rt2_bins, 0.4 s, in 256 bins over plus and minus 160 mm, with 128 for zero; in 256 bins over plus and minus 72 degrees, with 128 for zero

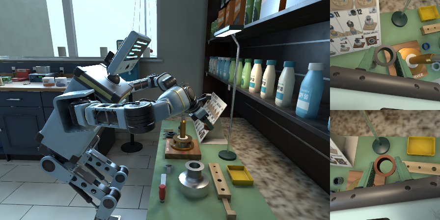R 669 -127 215, 61 20 -77, 29 -96 -2, 45. L 584 132 223, 59 -28 -76, -43 -90 0, 45. Base. Camera 480 -1055 559, -3 96 -28, 100 4 1

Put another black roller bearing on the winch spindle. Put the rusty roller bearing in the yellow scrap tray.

0 171 84 84 128 129 116 175 117 89 157 128 128 123 174 128 128 128
